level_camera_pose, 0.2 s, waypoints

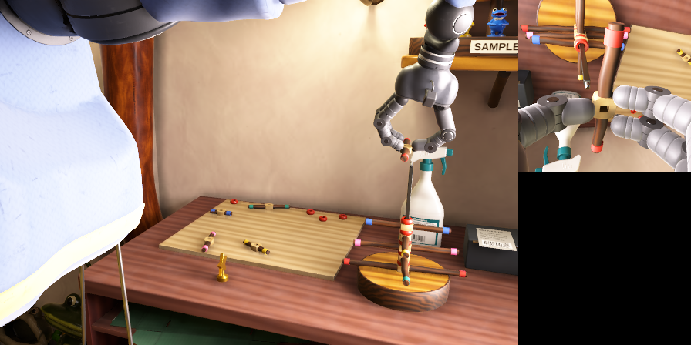R 296 207 944, -11 94 33, -95 -20 24, 15, tips 0 -20 159, 15 17 160, -15 17 160. Base. Camera 524, 0 27 96, 100 0 0
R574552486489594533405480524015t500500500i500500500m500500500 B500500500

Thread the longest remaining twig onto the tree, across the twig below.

R576552485490595530404482523000t500502499i500497499m500497499
